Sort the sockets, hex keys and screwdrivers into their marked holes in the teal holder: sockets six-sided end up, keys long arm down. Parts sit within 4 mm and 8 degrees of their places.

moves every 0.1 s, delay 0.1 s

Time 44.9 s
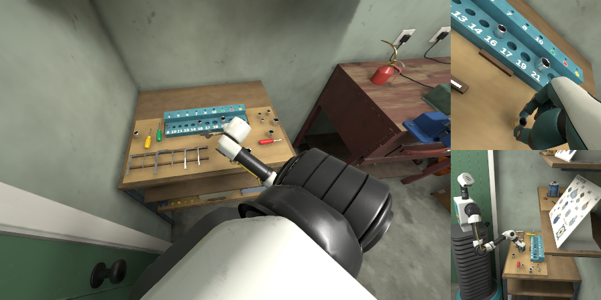C556 R503657363501600499484501599005t515531625i516558626m506543574r490540566l479539560e561628283 E457555

R498495499t501511497i501491497m500500497r500500497l501500497
R497486500m500500497r500500497l501500497
R490480503501497499500t501509498m500500497r500500497
R478479507503492497500
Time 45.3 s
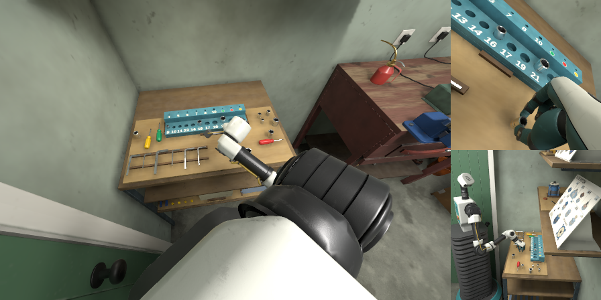C556 R503654363501600500483501599004t515532624i516559626m506544570r490540562l479539556e560628285 E457555

R466481512503488495500m500500497r500500497l500500498
R457484515504486493500
R453487516505484492500m500500497r500501497l500500498
R452489516505483492500
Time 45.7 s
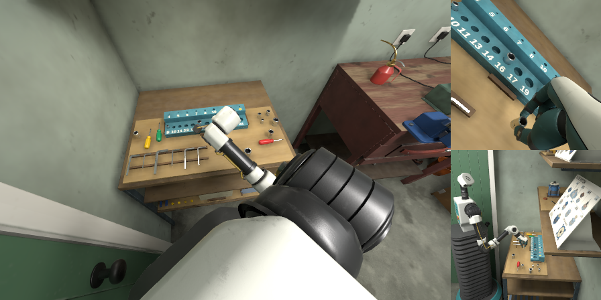C556 R491648368507600504469498595005t515532624i516558626m506544567r490540559l479540554e542632286 E457555

R454491516505484493500m500500497l500501498
R455492516505484493500
R454494516505484493500m500501498r500501499l500501499
R454495516505483493500
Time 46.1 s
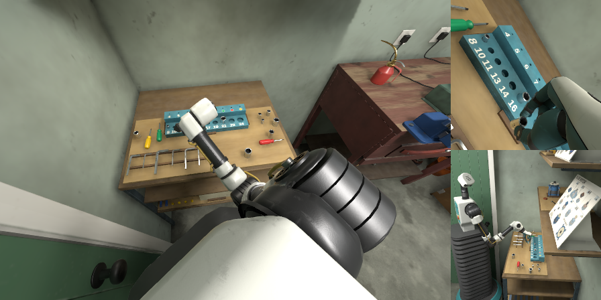C556 R472644375516598514446497584005t515532624i516558626m507544564r490541557l478540552e518631289 E457555

R454497515505483493500
R454499515505484493500m500500499r499501499l500501500
R458503514504485494500
R465508511504487495500
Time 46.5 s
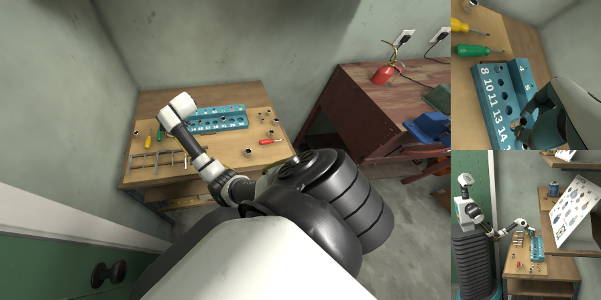C556 R452644383522594525427499569005t515532624i516558626m507545563r490542556l478541551e501624293 E457555

R477511507503491497500
R490512502
R498509500
hold
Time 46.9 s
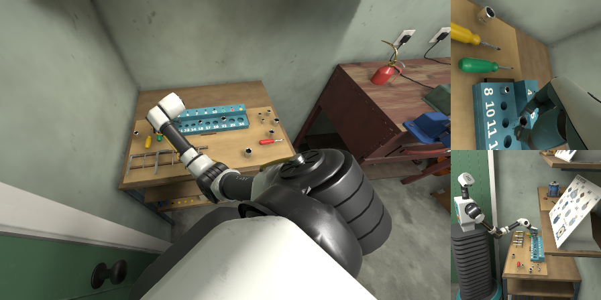C556 R442648386523592531419501558005t515532624i516558626m507545563r490542556l478542551e495620295 E457555

hold
hold
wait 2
R501498498
hold
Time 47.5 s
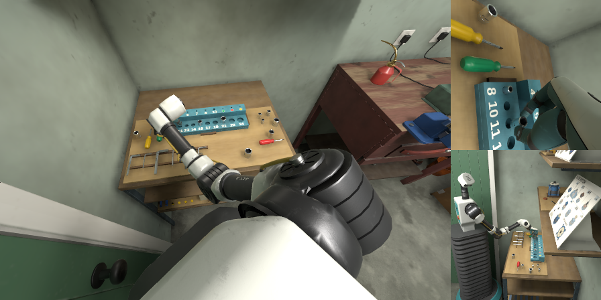C556 R442650387522592531419500558005t515532624i516558626m507545563r490542556l478542551e495620295 E457555

R501498498
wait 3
R499499498
R498501497501499500500t502510498r500501500
R497502497
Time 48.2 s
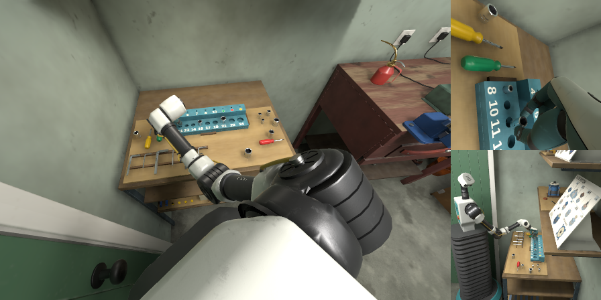C556 R442650386522592531419500558005t515532624i516558626m507545563r490542556l478542551e495620294 E457555

R498502496
R498500496
R498499496499500500500
R500499499494500504500
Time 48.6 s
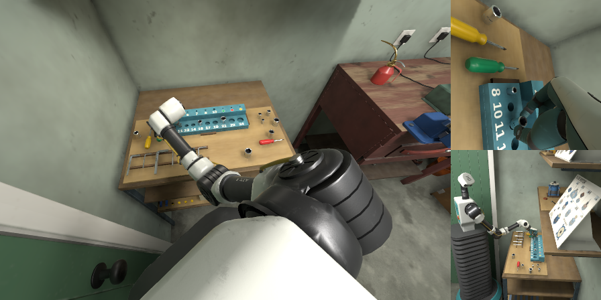C556 R441651385522592532418500558005t515532625i516559626m507545563r490543556l478542551e495621294 E457555

R502499502489500508500
R504498505486500510500
R504498505486500511500
R504500505486500511500
